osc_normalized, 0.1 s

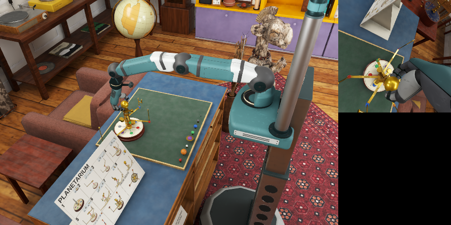R 743 46 224, -15 -54 -83, 39 74 -55, 37, tips 13 21 124, 24 72 125, 6 73 126. Base. Camera 12 1090 1241, 30 -69 -66, -93 -37 -4

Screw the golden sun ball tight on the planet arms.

[0.002, -0.003, 0.001, 0.044, -0.005, -0.333, 0.54, 0.000, 0.000, 0.000, 0.000, 0.000, 0.000, 0.000, 0.000, 0.000, 0.000, 0.000, 0.000]
